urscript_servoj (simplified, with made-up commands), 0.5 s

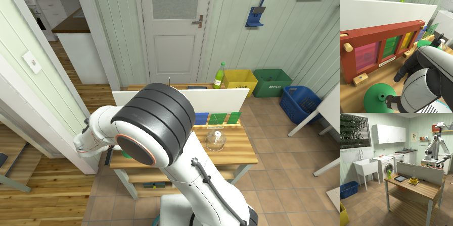R joints -60 27 112 -68 70 140, 460 356 119, 26 14 -96, 49 -87 1, 22, tips 21 36 177, 21 97 178, 9 62 105, -14 57 94, -30 56 85. Torso joints 526. Base. Camera 19 155 827, 67 -3 -74, -4 -100 0
servoj([-1.0399, 0.4781, 1.9580, -1.1815, 1.2175, 2.4387])
rq_move(213)
set_thumb([0.021, 0.036, 0.177])
set_index([0.021, 0.097, 0.178])
set_middle([0.009, 0.062, 0.105])
set_ring([-0.014, 0.057, 0.094])
set_little([-0.030, 0.056, 0.085])
set_torso([0.526])
set_base([0.000, 0.000, 0.0000])

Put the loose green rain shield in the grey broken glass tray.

servoj([-1.0292, 0.5775, 1.9387, -1.2000, 1.1420, 2.5281])
rq_move(212)
set_thumb([0.021, 0.035, 0.177])
set_little([-0.030, 0.055, 0.085])
set_base([0.000, 0.000, -0.0001])
